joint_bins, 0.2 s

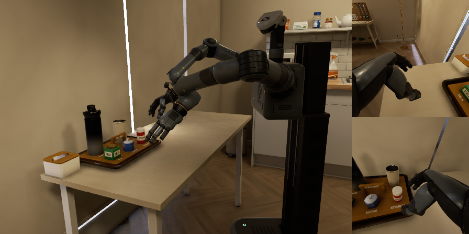R joints 113 51 -112 98 -115 65 -35, 634 -96 928, 42 27 -87, 57 -82 1, 59, tips 17 9 123, 27 84 124, 6 85 124, -13 40 67. L joints 93 78 -95 113 -130 76 -30, 602 261 919, 55 -16 -82, -28 -96 0, 71, tips 17 -3 123, 28 -90 125, 6 -91 124, -13 -40 66. Torso joints 568. Base. Camera 464 1370 1269, 4 -97 -24, -100 -4 -3

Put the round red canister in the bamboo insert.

147 140 129 166 134 145 145 156 128 128 128 128 128 128 128 128 128 128 128 128 128 128 128 128 128 128 128 189 128 128 128 128 128 128 128 128 128 128 128 128 128 128 128 128
